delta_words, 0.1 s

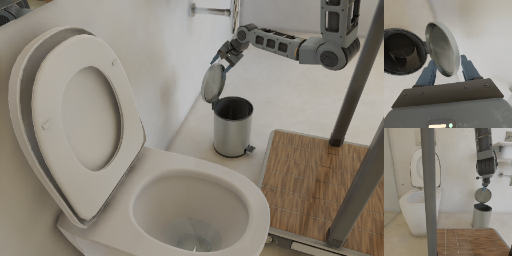R 88 682 1188, -47 82 33, -70 -58 42, 60. Camera 1145, -3 66 75, 100 5 0

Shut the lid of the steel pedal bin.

R left 12 down 15 away 15 tipnear 1 cw 3 tipleft 2
